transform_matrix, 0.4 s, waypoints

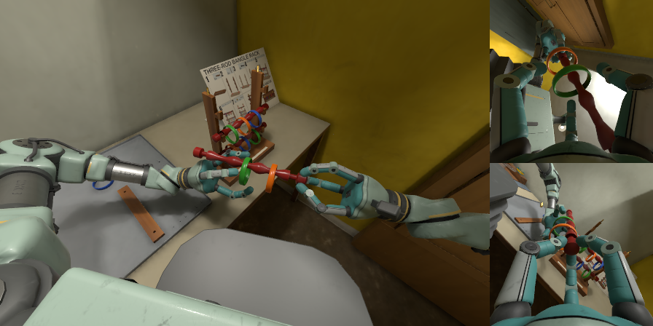R 345 -61 249, 13 99 5, 96 -14 25, 19, tips 0 -16 146, 14 9 146, -17 10 146. L 363 78 216, 2 -93 37, 99 8 15, 85, tips 0 51 146, 43 -25 147, -44 -25 146. Base. Head 12 48. Camera 102 16 552, 65 14 -75, 21 -98 0
right matrix: -0.254 0.959 0.130 0.345 -0.015 -0.138 0.990 -0.061 0.967 0.249 0.049 0.249; gripper: 0.019; thumb: 0.000 -0.016 0.146; index: 0.014 0.009 0.146; middle: -0.017 0.010 0.146
left matrix: 0.169 0.985 0.020 0.363 -0.363 0.081 -0.928 0.078 -0.916 0.150 0.371 0.216; gripper: 0.085; thumb: 0.000 0.051 0.146; index: 0.043 -0.025 0.147; middle: -0.044 -0.025 0.146
base: 0.000 0.000 0.000
head: 0.210 0.838

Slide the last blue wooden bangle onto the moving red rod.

right matrix: -0.259 0.957 0.129 0.345 -0.024 -0.140 0.990 -0.061 0.965 0.254 0.059 0.250; gripper: 0.004; thumb: -0.002 0.005 0.134; index: -0.015 -0.007 0.124; middle: 0.013 -0.007 0.125
left matrix: 0.198 0.980 -0.017 0.367 -0.317 0.047 -0.947 0.177 -0.928 0.193 0.320 0.196; gripper: 0.086; index: 0.044 -0.025 0.147
head: 0.207 0.838
